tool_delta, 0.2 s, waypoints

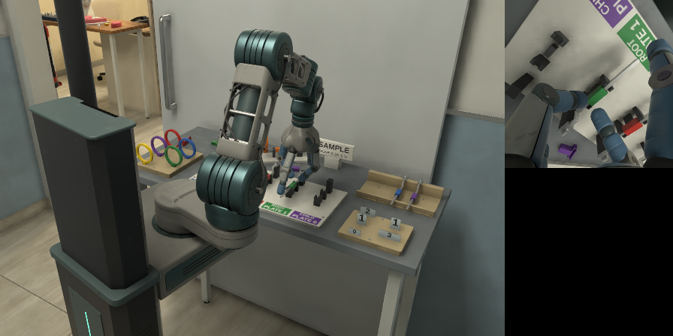R 133 611 1162, -3 100 4, -86 -5 51, 13, tips 0 -15 156, 98 0 156, 0 17 157, -98 0 156. Base. Camera 682, 0 45 89, 100 -1 0

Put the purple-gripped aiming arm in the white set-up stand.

R484470482501501500505t500496501i519500488m500501500r481500488 B500500500
